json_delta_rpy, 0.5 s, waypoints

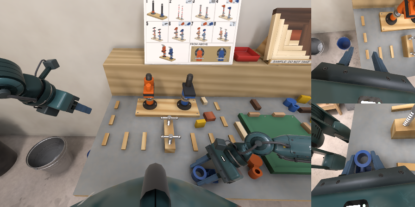R 263 -144 22, -16 70 -70, 98 22 -1, 45. L 421 259 182, 47 -18 -87, -35 -94 0, 56. Base. Head 0 44. Camera 111 0 501, 72 0 -69, 0 -100 0

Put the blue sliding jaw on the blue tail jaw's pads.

{"right": {"position": {"x": 2.9, "y": 0.0, "z": 31.0}, "rotation": {"roll": 0.0, "pitch": 0.0, "yaw": -0.5}, "grip": 0.31}, "left": {"position": {"x": 0.0, "y": 0.2, "z": 0.1}}, "base": {"forward": 0.0, "left": 0.2, "turn_left": 0.0}}
